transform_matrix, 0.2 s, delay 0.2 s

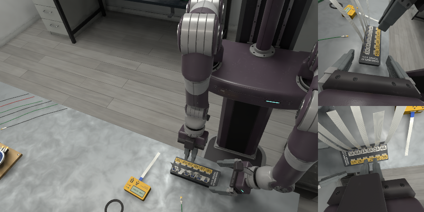R 348 -150 880, 28 -1 -96, -2 -100 0, 14. L 374 -40 848, -2 -80 -59, -100 2 0, 94. Base. Camera 757 -14 1685, -56 -32 -76, -39 92 -10
right matrix: 0.960 -0.022 0.281 0.348 -0.021 -1.000 -0.008 -0.150 0.281 0.001 -0.960 0.880; gripper: 0.014
left matrix: -0.010 -1.000 -0.016 0.374 -0.594 0.019 -0.805 -0.040 0.805 0.002 -0.594 0.848; gripper: 0.094
base: 0.000 0.000 0.000

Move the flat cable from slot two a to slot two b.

right matrix: 0.959 -0.022 0.281 0.360 -0.021 -1.000 -0.008 -0.174 0.281 0.001 -0.960 0.854
left matrix: -0.008 -1.000 -0.017 0.373 -0.582 0.018 -0.813 -0.061 0.813 0.003 -0.582 0.836
